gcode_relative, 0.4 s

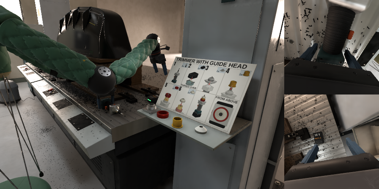R 923 -463 254, 33 -7 -94, -21 -98 0, 90. L 636 -226 26, 0 3 -100, -100 8 0, 88. Base. Camera 43 -1217 461, 65 69 -30, 73 -69 0

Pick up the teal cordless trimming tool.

T2 G91 G1 X0.8 Y0.1 Z-3.7 A0.1 B0.0 C0.0 S48.0
